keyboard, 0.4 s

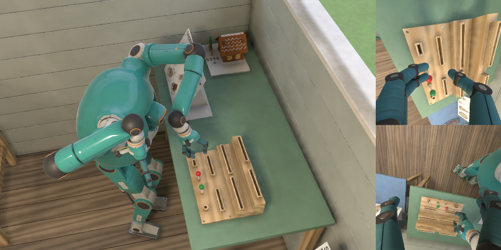R -203 1204 823, -1 100 0, -44 0 90, 126, tips 0 -84 140, 12 83 141, -12 83 141. L 8 1431 1047, 37 93 -3, 93 -37 -2, 37, tips 0 28 146, 12 -27 146, -12 -26 146. Base. Camera 2422, -2 76 64, 100 3 0

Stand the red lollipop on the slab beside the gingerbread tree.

L> a8 f37 s54 e1
